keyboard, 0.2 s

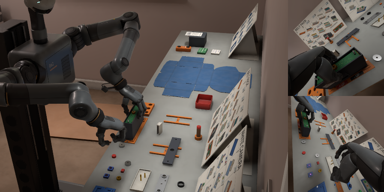R -132 777 1103, 0 100 1, 91 0 42, 14, tips 17 25 108, 26 68 109, 6 44 75, -13 40 67. L -69 867 1450, 1 100 -1, -96 1 27, 34, tips 17 -20 123, 26 -71 125, 6 -71 125, -14 -42 56. Base. Camera 1789, -1 47 88, 100 3 0

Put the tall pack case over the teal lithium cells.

R> x1 L> f3 x15
